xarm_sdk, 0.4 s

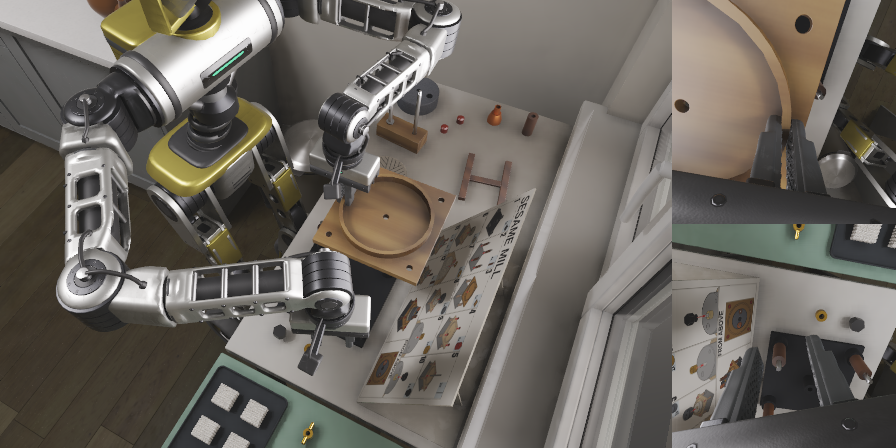R 510 -219 232, 0 0 -100, -82 -57 0, 38. L 358 4 238, -1 0 -100, -98 -21 1, 6. Base. Camera 716 -427 1033, -36 40 -85, 78 62 -3
right.set_servo_cartesian([510.2, -219.1, 231.9, -179.7, 0.1, -55.5])
right.set_gripper_position(293)
left.set_servo_cartesian([358.1, 4.2, 237.9, 179.5, 0.3, -77.9])
left.set_gripper_position(48)
base.move(0.0, 0.0, 0.0)

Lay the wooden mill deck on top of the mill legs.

right.set_servo_cartesian([510.1, -218.5, 231.9, -179.7, 0.1, -55.5])
left.set_servo_cartesian([351.7, -26.3, 164.5, 179.9, 0.1, -78.4])
left.set_gripper_position(0)
